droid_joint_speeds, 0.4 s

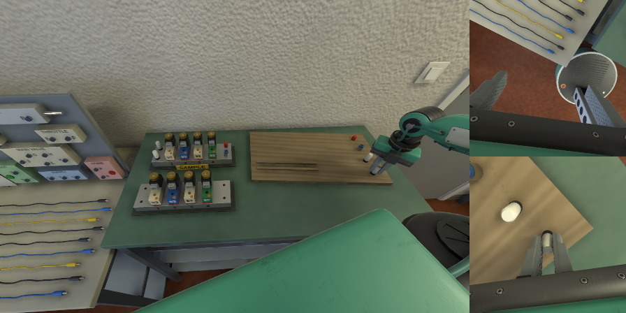R joints 70 109 -88 112 -91 72 -120, 320 -636 45, -1 -1 -100, -84 -55 1, 15. L joints 7 99 17 123 111 -104 36, 382 447 290, 0 0 -100, 0 -100 0, 110. Torso joints 621. Base. Head -20 49. Camera 126 -27 559, 62 -23 -75, -34 -94 0

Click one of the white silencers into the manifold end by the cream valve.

[0.02, 0.04, 0.12, 0.03, 0.05, 0.13, -0.01, 1.00, 0.00, 0.00, 0.00, 0.00, 0.00, 0.00, 0.00, 0.00, 0.000, 0.000, 0.000, 0.000, 0.00, 0.00]
